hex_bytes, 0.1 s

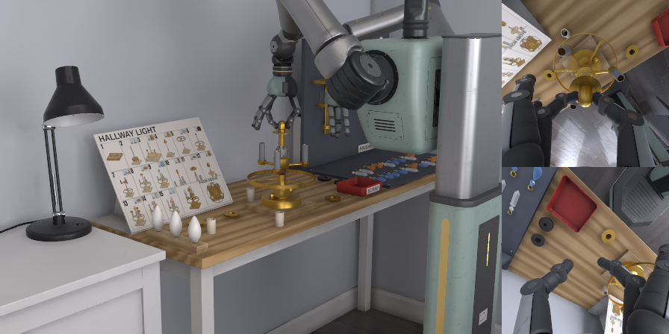R 277 416 2322, 0 100 0, 2 0 -100, 37, tips 0 -28 145, 23 103 129, 0 27 146, -23 102 129. L 93 361 2148, -1 100 1, 99 1 14, 17, tips 0 18 144, 23 -80 145, 0 -16 146, -23 -78 145. Base. Camera 630, 0 23 97, 100 0 0

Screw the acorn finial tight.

7FF8258407FD80380EB168007EA80180080080080081B807800800800808804800800800800FC080083C8278008008008007AA840800800800800800800
